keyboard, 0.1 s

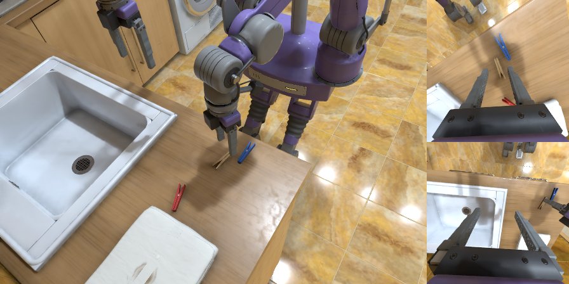R -229 444 580, 0 100 0, 83 0 -56, 80. L -31 614 435, 0 100 0, 52 0 -86, 44. Camera 674, -8 81 58, 99 10 0

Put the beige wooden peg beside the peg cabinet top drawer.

L> s1
